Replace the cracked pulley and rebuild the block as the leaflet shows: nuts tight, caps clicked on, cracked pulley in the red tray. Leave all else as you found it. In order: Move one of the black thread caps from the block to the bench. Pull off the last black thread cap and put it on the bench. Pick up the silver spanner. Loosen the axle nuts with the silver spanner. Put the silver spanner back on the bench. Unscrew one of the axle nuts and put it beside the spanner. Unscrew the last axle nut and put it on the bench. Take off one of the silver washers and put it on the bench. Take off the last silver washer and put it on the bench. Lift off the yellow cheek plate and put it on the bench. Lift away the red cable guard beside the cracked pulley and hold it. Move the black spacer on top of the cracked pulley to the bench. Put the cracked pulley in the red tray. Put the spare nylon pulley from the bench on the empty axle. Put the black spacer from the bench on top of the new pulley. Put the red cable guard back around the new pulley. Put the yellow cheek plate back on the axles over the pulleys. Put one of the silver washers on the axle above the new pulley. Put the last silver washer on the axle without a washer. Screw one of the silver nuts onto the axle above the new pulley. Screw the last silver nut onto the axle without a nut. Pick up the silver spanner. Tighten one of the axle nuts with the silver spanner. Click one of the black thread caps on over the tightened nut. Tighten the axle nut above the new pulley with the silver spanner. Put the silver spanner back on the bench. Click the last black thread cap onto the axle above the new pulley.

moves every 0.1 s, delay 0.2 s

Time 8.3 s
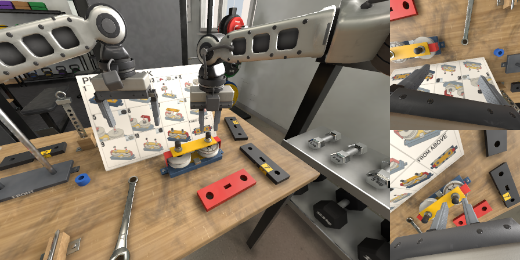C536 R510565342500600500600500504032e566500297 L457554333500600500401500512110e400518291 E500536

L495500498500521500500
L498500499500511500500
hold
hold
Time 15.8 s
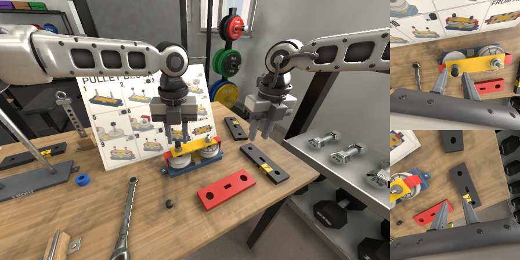C536 R547568334500600500598500518032e597501284 L487570331500600500600500504032e423509299 E500536

L500502500500500500500
L500500500
hold
L500500500500500500468
hold
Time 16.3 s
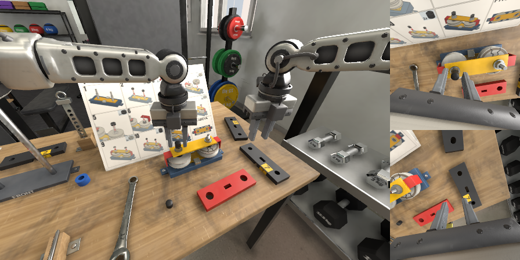C536 R547568334500600500598500518032e597501284 L487572331500600500600500504032e422510299 E500536

hold
hold
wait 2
L500493500
L499484500500501500500
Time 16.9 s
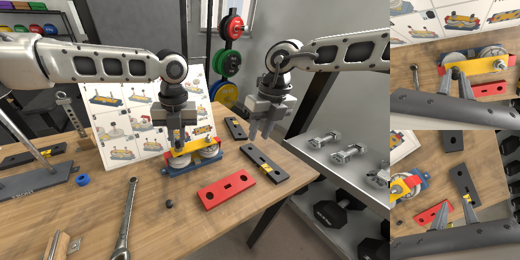C536 R547568334500600500598500518032e597501284 L487572331500600500600500504017e422510299 E500536

L492473497500509500500e493487492
L484469493500518500500
L471474489500523500500
L460484485500525500500
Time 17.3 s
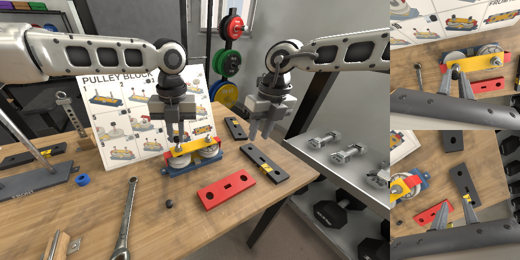C536 R547567334500600500598500518032e597501284 L485565331500600500600500498017e421507298 E500536

L455494483499525500500
L455499483499525501500e460507477
L454504482499525501500e462509475
L455508482500525500500
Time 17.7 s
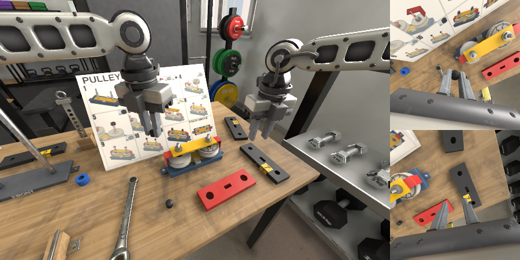C536 R547567334500600500598500518032e597501284 L467557324501600500591499458017e402507288 E500536

L457515484500525500500
R500500500 L460522485500525501500
L466531487499525501500
L474539490499525501500
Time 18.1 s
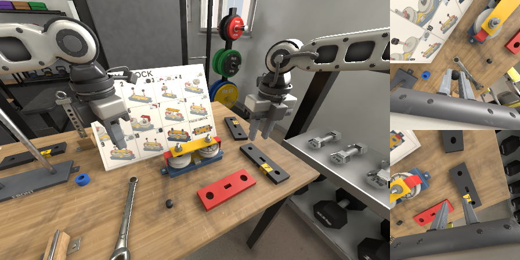C536 R547567334500600500598500518032e597501284 L448562317501600501569500427017e386515276 E500536

L483544494500525500500e488518487
L491545497500523500500
L496541498500514500500
L499536500
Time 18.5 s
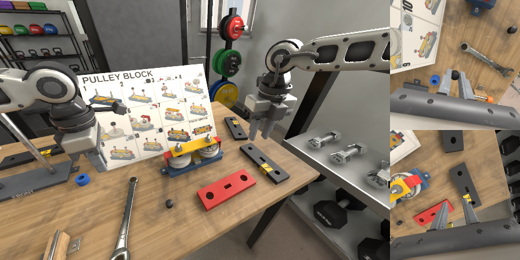C536 R547567334500600500598500518032e597501284 L438577313500600500541500409017e380522270 E500536

L500526500
L500517500
L500509500
L500503500500500500515
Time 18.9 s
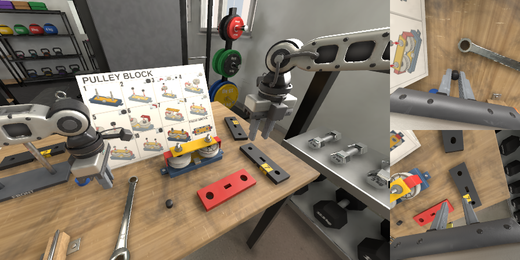C536 R547567334500600500598500518032e597501284 L437593313500600500530499405017e380528271 E500536

hold
hold
hold
hold
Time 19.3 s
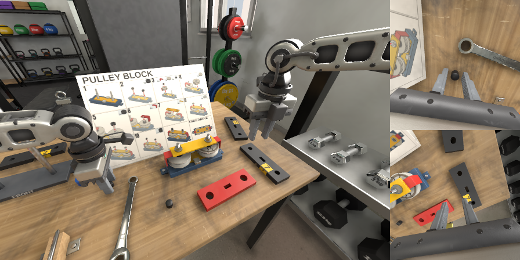C536 R547567334500600500598500518032e597501284 L437595313500600499530499404032e380529271 E500536

hold
R491500495500500500503 L500492500
R480500489 L500484500
R468499483 L500476500
R460500479e480489507 L500471500500504500500
R456500477e475487508 L499473500500521500500e500489497
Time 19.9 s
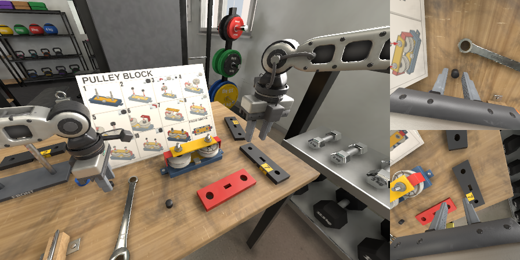C536 R542567332500600500598500518035e595501284 L437591313500600500530500405032e380528270 E500536

R455500476e473489509 L499477500500539500500e500491498
R454500476e470491509 L499480499500548500500e499494499
R454500476e468491509 L497481499500550500500e499496497
R455500476e466492508 L495482498500550500500e498497496
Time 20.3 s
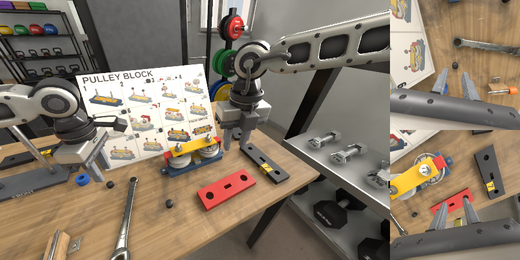C536 R524567322500600500598500518035e585496288 L437580313500600500499500400032e380524269 E500536

R455500476e464493506 L494482497500550500500e498497495
R454500476e462494505 L492484496500550500500e496499492
R454500476e460495503 L488486495500550500500e495501490
R454500477e459497501 L485491493500550500500e493503487
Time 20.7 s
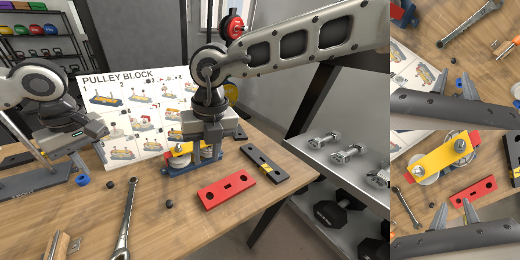C536 R504567312500600500598500518035e570492292 L435572312500600500431500428032e379522268 E500536

R455501477e459499499 L484496492500549500500e492505485
R455503476e458500498 L484498492500545500500
R455506476e457503496 L486499494500540500500
R456512477e457507495 L489500495500530501500
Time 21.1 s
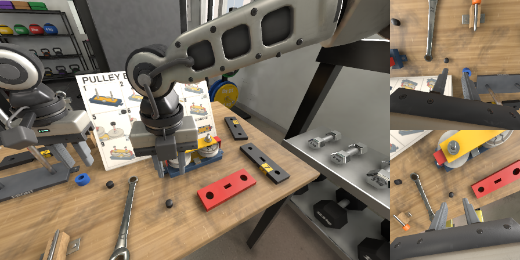C536 R484567302500600500598500518035e552490292 L429567309500600499400500494032e376523262 E500536

R459517479e458511495 L493501497500520501500
R467522483e465513496 L497500498500511500500
R476526487e473514497 L499500499
R487524493e483512499
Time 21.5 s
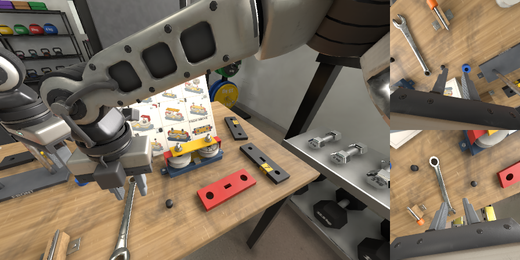C536 R463573291500600500598500518035e529495290 L424567307499600500409500541032e374525257 E500536

R495518498e492508501
R499509500
R500503500
hold
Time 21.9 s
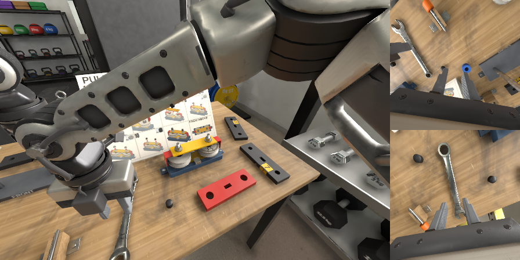C536 R458582288500600500598500518035e524498290 L424567307500600500409500542032e374525257 E500536

hold
R500503505
R499508510
R499516509e498514507
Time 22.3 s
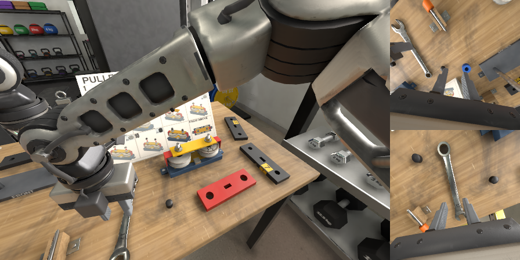C536 R458583288500600500598500518035e524499290 L424567307500600500409500542032e374525257 E500536

R499522504e499520510
R500523501e499523511
R500520500e500521509
R500512500e500512505
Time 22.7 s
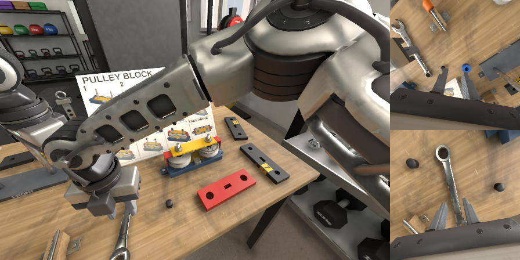C536 R457591291500600500598500518035e523505293 L424567307500600500409500542032e374525257 E500536

hold
hold
hold
R500500500500500500465
hold
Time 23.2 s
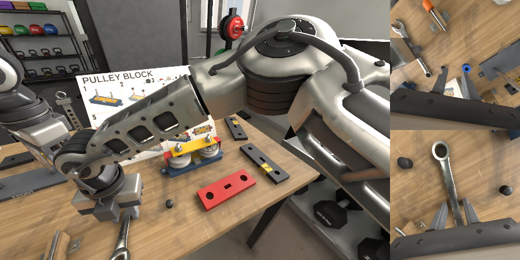C536 R457595291500600500598500518035e523510295 L424567307500600500409500542032e374525257 E500536

hold
hold
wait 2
R500493500
R500484500
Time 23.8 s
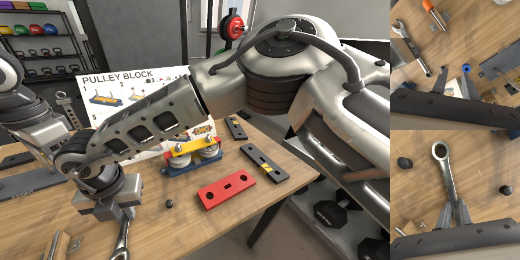C536 R457595291500600500598500518018e523510295 L424567307500600500409500542032e374525257 E500536

R500474500
R500469500500502500500
R501472500500514500500
R503479500500528500500
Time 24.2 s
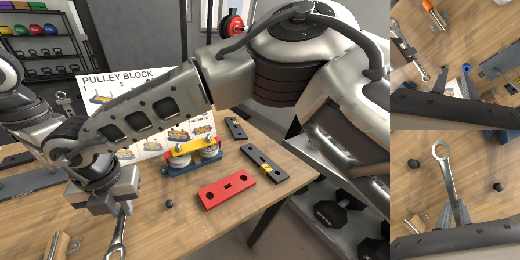C536 R457587291500600500598500518018e525507295 L424567307500600500409500542032e374525257 E500536

R507483499500534500500
R510485498500534500500e508480492
R513489498500534500500e509480492
R515492498500534500500e511482493
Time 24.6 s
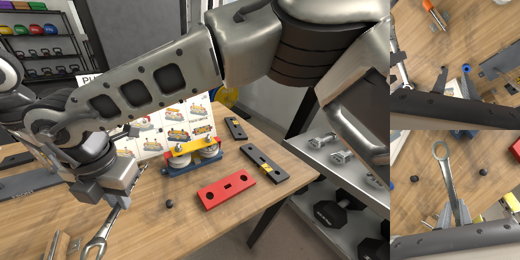C536 R459578291500600500597500477018e527500293 L424567307500600500409500542032e374525257 E500536

R516494497500534500500e511483492
R517496497500534500500e511483491
R517498497499534500500e511483491
R518498498499534500500
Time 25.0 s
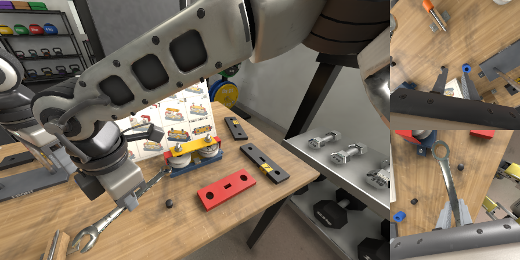C536 R466574290500600500573500432018e532492289 L424567307500600499409500542032e374525257 E500536

R518499499500534500500
R518500500500534500500
R518500502500534499500
R517499504500534499500
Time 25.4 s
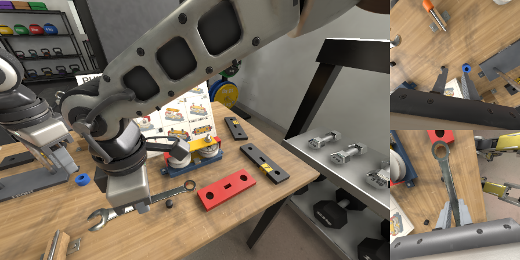C536 R475574289500600500523500403018e537483284 L424567307500600500409500542032e374525257 E500536

R516499506500534500500e505487487
R516500508500534500500
R515499510500534500500
R514499511500534500500
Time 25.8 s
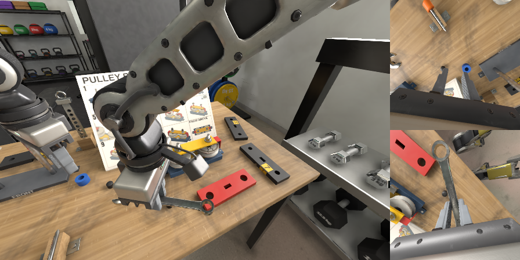C536 R481574291500600500478500402018e540479280 L424567307500600500409500542032e374525257 E500536

R513500512500534500500
R512500513500534499500
R512499513500534499500e502496496
R512499512501534500500e504497497
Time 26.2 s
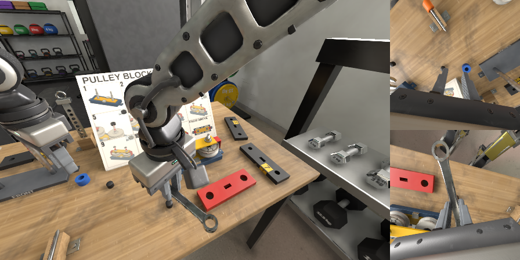C536 R488574297500600500428500431018e541475275 L424567307500600500409500542032e374525257 E500536

R512500511501531500500e504498498
R510500510500527500500e505500501
R507500508500520500500e504500502
R505500505500513500500
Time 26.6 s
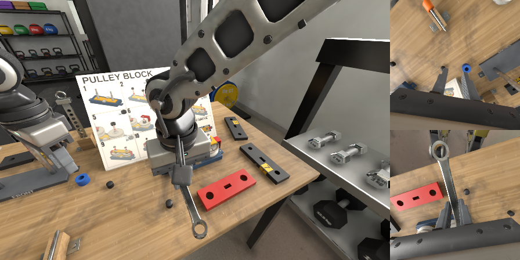C536 R492574301500600500406500467018e542474275 L424567307500600500409500542032e374525257 E500536

R503500502500507500500
R501500501
hold
hold
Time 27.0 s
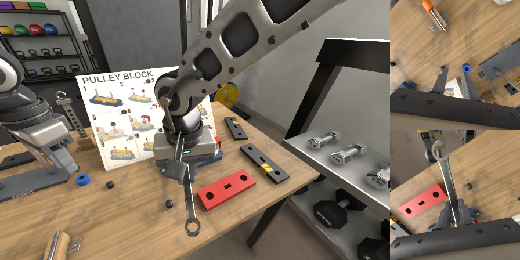C536 R494574303500600500401500484018e543474275 L424567307500600500409500542032e374525257 E500536

R498500504
R496500509
R495500512
R495500511e499508509
R495500511e501509511
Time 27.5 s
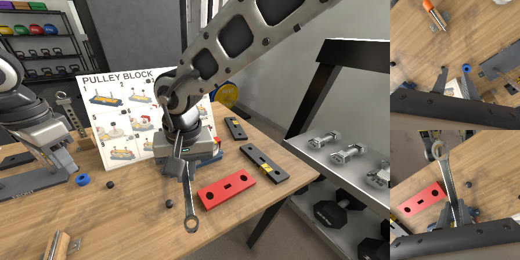C536 R493574305500600500401500484018e543475276 L424567307500600500409500542032e374525257 E500536

R496501510e502508510
R499500507501496500500
R505500503500492500500
R509499502500488500500 L500500500
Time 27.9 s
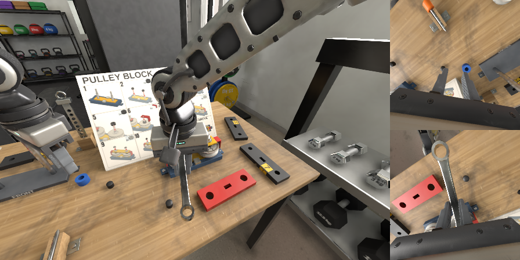C536 R491575310500600500401500483018e543479281 L424567307500600500409500542032e374525257 E500536

R512500504500484500500
R513500505500481500500
R513500506500481500500
R511499506500484499500
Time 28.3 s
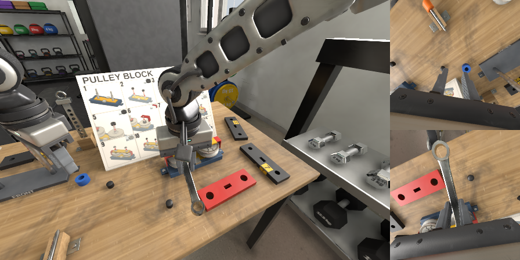C536 R494575311500600500405500468018e547480282 L424567307500600500409500542032e374525257 E500536

R509499505500486499500
R507500504500490500500
R505500503500494500500
R503500501500497499500
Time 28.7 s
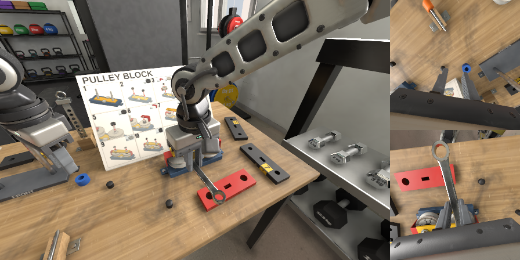C536 R499575314500600500417500445018e554482285 L424567307500600500409500542032e374525257 E500536

hold
R500499500
hold
hold
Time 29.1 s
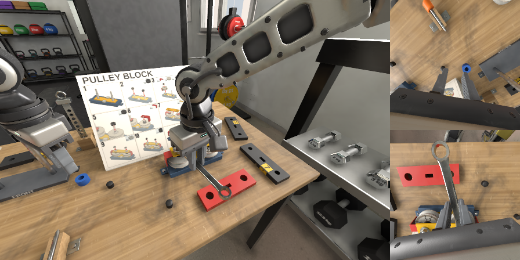C536 R500575315500600500420500440018e555482286 L424567307500600500409500542032e374525257 E500536

R498500499500503500500
R498500497500504501500
R505499493500503501500
R512499489500501500500
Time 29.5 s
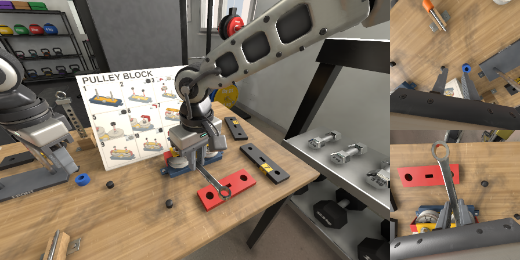C536 R500575314501600500419500441018e554482285 L424567307500600500409500542032e374525257 E500536

R514499489
R513499491500501500500
R515499498500508500500
R517499504500516500500
